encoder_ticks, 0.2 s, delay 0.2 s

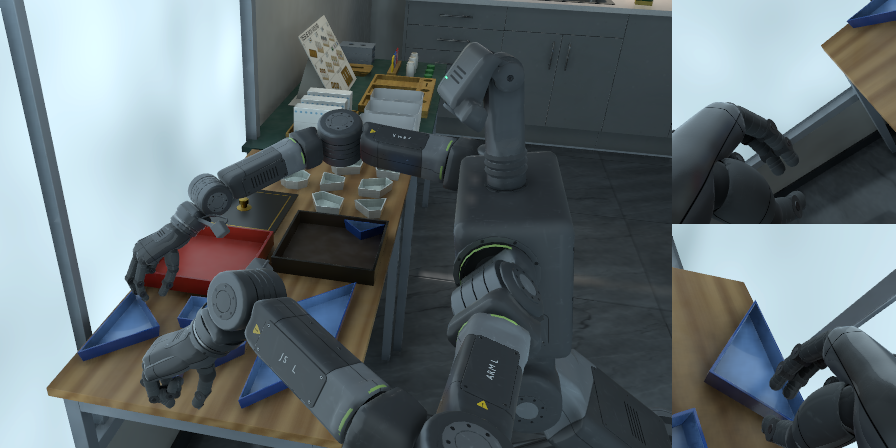R joints 105 14 -109 61 102 -28 2, 695 25 61, 13 14 -98, 70 69 19, 22, tips 15 28 125, 23 65 126, 6 65 125, -10 40 66, -21 39 60. L joints 141 84 -118 120 78 -69 38, 465 375 164, 0 -1 -100, -100 1 0, 22, tips 15 -28 124, 24 -65 125, 6 -65 125, -10 -40 66, -22 -39 59. Torso joints 174. Base. Camera 145 963 797, 17 -86 -49, -98 -21 2
3238,2203,806,2746,3204,1727,2067,22,15,28,125,23,65,126,6,65,125,-10,40,66,-21,39,60,3656,3008,704,3415,2936,1266,2477,22,15,-28,124,24,-65,125,6,-65,125,-10,-40,66,-22,-39,59,174,0,0,2048

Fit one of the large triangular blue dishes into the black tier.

3213,2167,820,2690,3206,1727,2043,22,15,28,125,24,65,126,6,65,126,-10,40,66,-21,39,60,3655,3005,705,3416,2929,1262,2485,22,15,-28,124,24,-65,125,6,-65,125,-10,-40,66,-22,-39,59,174,0,0,2048
